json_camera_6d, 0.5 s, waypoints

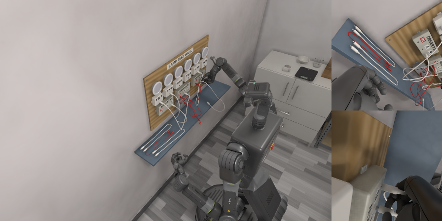R 288 -235 1825, -86 51 -2, 28 50 82, 0, tips 16 36 106, 19 56 109, 6 45 63, -10 44 56, -22 42 50. L 109 267 1384, 58 -53 62, 76 10 -64, 9, tips 18 -30 106, 17 -65 108, 6 -43 74, -10 -40 66, -21 -39 60. Base. Camera 2149, -5 -73 -68
{"right": {"position": [0.288, -0.235, 1.825], "rotation": [-0.424, -0.701, 0.573, 0.281, 0.500, 0.819], "gripper": 0.000, "thumb": [0.016, 0.036, 0.106], "index": [0.019, 0.056, 0.109], "middle": [0.006, 0.045, 0.063], "ring": [-0.010, 0.044, 0.056], "little": [-0.022, 0.042, 0.050]}, "left": {"position": [0.109, 0.267, 1.384], "rotation": [-0.276, -0.844, -0.460, 0.764, 0.098, -0.638], "gripper": 0.009, "thumb": [0.018, -0.030, 0.106], "index": [0.017, -0.065, 0.108], "middle": [0.006, -0.043, 0.074], "ring": [-0.010, -0.040, 0.066], "little": [-0.021, -0.039, 0.060]}, "base": [0.000, 0.000, 0.000]}

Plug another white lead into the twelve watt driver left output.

{"right": {"position": [0.280, -0.239, 1.827], "rotation": [-0.424, -0.704, 0.569, 0.277, 0.498, 0.822], "gripper": 0.000, "thumb": [0.021, 0.056, 0.093], "index": [0.024, 0.035, 0.094], "middle": [0.006, 0.045, 0.063], "ring": [-0.010, 0.044, 0.055], "little": [-0.021, 0.041, 0.051]}, "left": {"position": [0.107, 0.267, 1.384], "rotation": [-0.278, -0.846, -0.456, 0.761, 0.096, -0.642], "gripper": 0.009, "thumb": [0.018, -0.029, 0.106], "index": [0.017, -0.065, 0.107], "middle": [0.006, -0.043, 0.074], "ring": [-0.010, -0.040, 0.066], "little": [-0.021, -0.039, 0.060]}, "base": [0.000, 0.000, 0.000]}
